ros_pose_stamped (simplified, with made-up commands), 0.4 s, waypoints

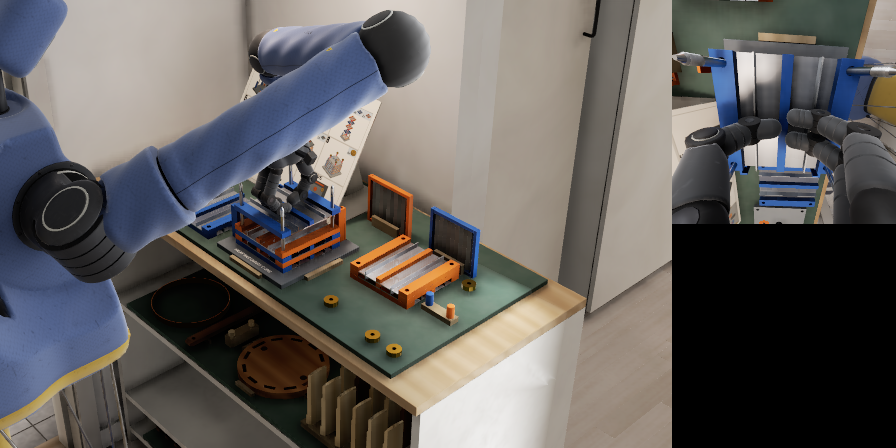R 620 -62 120, -1 0 -100, -100 0 1, 5, tips 0 -15 159, 15 13 161, -15 13 160. Camera -580 -1558 1247, 57 64 -52, 75 -67 0
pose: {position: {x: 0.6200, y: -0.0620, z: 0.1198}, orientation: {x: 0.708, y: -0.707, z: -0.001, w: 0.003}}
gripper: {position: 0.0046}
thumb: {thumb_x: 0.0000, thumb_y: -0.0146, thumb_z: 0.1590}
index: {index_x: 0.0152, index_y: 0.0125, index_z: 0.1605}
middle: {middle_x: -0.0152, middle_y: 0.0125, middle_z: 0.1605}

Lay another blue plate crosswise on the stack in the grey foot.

pose: {position: {x: 0.6198, y: -0.0622, z: 0.0851}, orientation: {x: 0.707, y: -0.707, z: -0.001, w: 0.001}}
gripper: {position: 0.0000}
thumb: {thumb_x: 0.0000, thumb_y: -0.0089, thumb_z: 0.1557}
index: {index_x: 0.0152, index_y: 0.0076, index_z: 0.1575}
middle: {middle_x: -0.0152, middle_y: 0.0077, middle_z: 0.1584}
